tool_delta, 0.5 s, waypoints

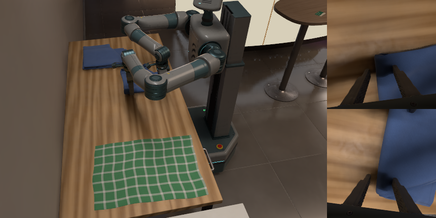R -10 1142 1421, -3 99 13, -20 -13 97, 58. L -191 1142 1392, -3 99 13, -19 -13 97, 60. Base. Camera 1972, 0 68 73, 100 0 0

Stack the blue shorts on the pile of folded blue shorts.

R501498516500500500500 L500498515500500500500 B500499500
